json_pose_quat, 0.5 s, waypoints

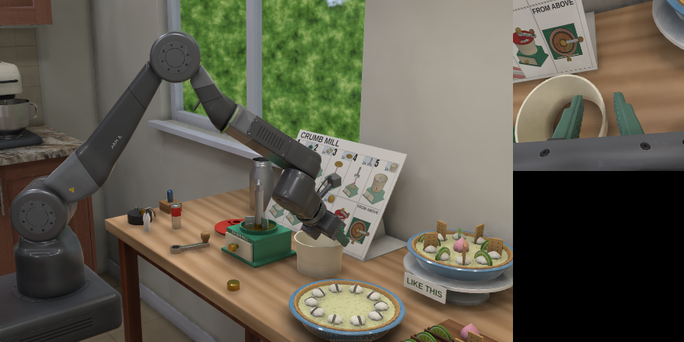R 656 -296 962, 73 9 -67, 0 -99 -14, 36. Base. Camera -329 -1253 1500, 59 76 -26, 79 -61 0
{"arm": {"position": [0.656, -0.296, 0.962], "rotation": [0.064, -0.915, 0.029, -0.398], "gripper": 0.036}, "base": [0.000, 0.000, 0.000]}

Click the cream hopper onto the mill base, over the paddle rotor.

{"arm": {"position": [0.659, -0.295, 0.932], "rotation": [0.065, -0.915, 0.030, -0.397], "gripper": 0.026}}
